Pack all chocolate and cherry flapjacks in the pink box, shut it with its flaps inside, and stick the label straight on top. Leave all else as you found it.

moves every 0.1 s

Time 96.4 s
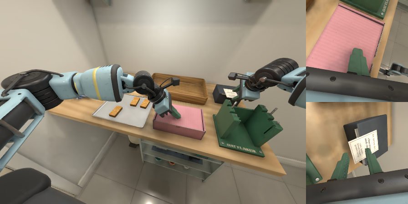C539 R608576358517581556524442577036e615526252 L529580325566574493490500401000e417537313 E517539

R502510507
R501507506
R501501503
R501493501500500500464
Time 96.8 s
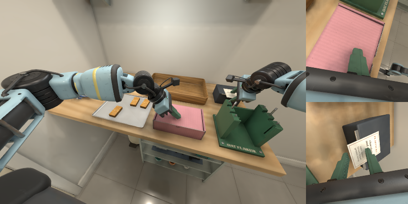C539 R609579361517581556524442578036e613528254 L529580325566574493490500401000e417537313 E517539

R501490501
R500492501
hold
R499499500
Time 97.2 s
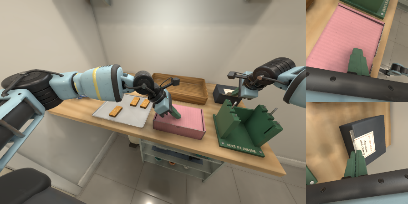C539 R609576361517581556524441577000e613527254 L529580325566574493490500401000e417537313 E517539

hold
hold
R500491500 L500490501
R500481500 L499481504500501499500
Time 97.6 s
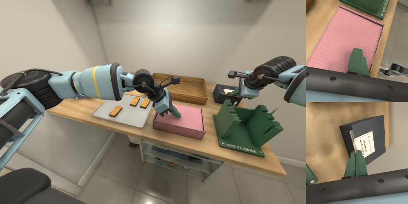C539 R609574361517581556524442578000e612526254 L529577325567574493489500401000e417536313 E517539

R500471499 L497477517500505499500
R498470498501500499500 L493480531500508500500
R489467496502500499500 L492483538500509500500
R478465492504500499500 L493486537500509500500
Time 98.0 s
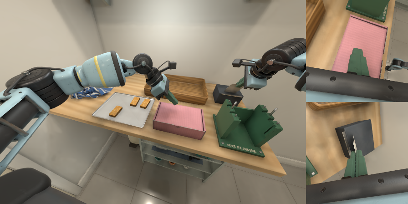C539 R606560360518580558524440576000e612521253 L527569338566574485478500402000e420536313 E517539

R466472486506499498500 L494490528500507500500
R458482482508498498500e506483487 L496493518500505500500
R454491479508498498500 L498497509
R453496478507499498500
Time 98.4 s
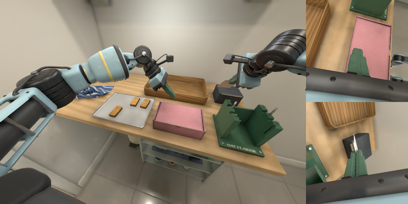C539 R588553352519572567520431569000e614514248 L525566345565574481472500404000e426537314 E517539

R453500478506499498500
R453501479505499499500
R452503479505499499500
R452503479505500499500e486491509
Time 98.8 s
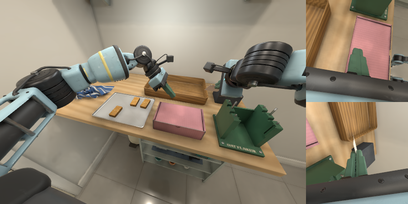C539 R567554343520566573517425563000e612511249 L525566345565574481472500404000e425537314 E517539

R452503480504500499500e482490512
R453504480504500499500e478492515
R453508480504500499500e474494518
R454512481503500499500
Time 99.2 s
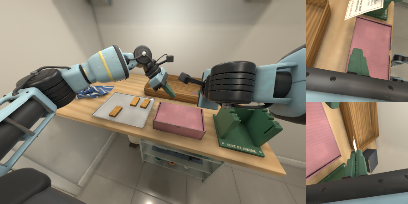C539 R547556334521560577516420558000e603507255 L525566345565574481472500404000e425537314 E517539

R458517483502500499500
R463522485
R473519488501501500500
R483513492
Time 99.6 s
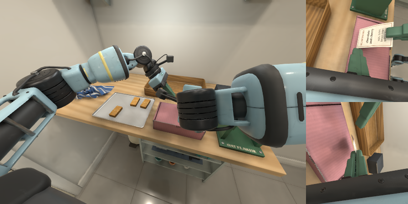C539 R533564328522559578516419556000e592509263 L525567345565574481472500404000e426537314 E517539

R492507496
hold
hold
hold
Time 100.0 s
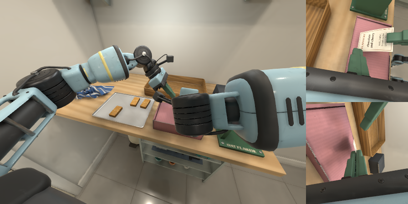C539 R532565328522559578516419556000e590510264 L525567345565574481472500404000e425537314 E517539

R499506500
R498513499 L501501500
R498517497 L507506496
R498517495 L514511491
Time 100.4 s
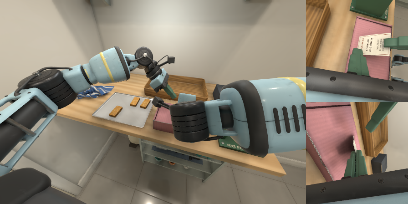C539 R531570327522559578516419556000e590513265 L527568344565574481472500404000e426537314 E517539

R498517493 L519515487500501500500
R498516493e495506504 L519517487
R498514494e496504503 L513520491
R499511495 L505519495
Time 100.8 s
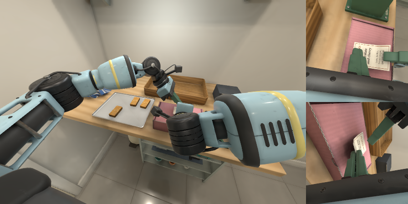C539 R530576324522559578516419556000e588515267 L534576340564574481472500404000e430540315 E517539

R499507497 L501515498
L500510499
L500505500e500498500
hold
